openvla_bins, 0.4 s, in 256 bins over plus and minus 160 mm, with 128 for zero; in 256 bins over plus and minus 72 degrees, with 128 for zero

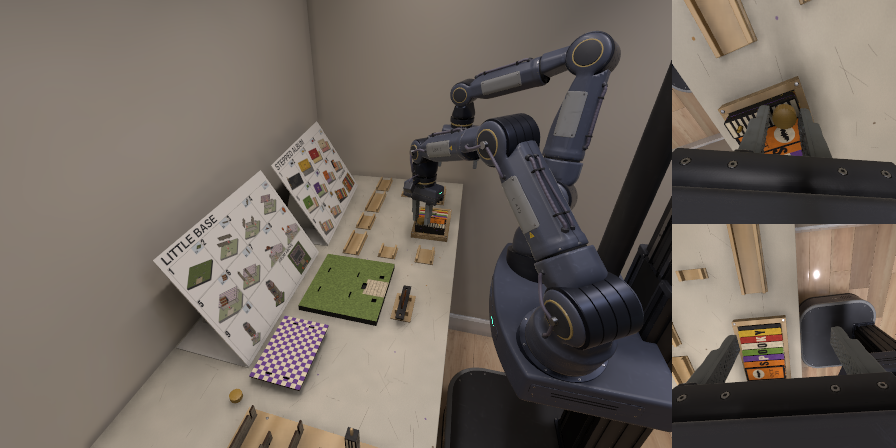R 395 -198 1189, 7 84 53, 94 12 -31, 98. L 265 -17 1131, 7 85 53, -70 -34 63, 31. Camera 667, -7 -84 -53

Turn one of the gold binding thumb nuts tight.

128 128 128 128 128 128 229 128 128 128 123 62 87 71
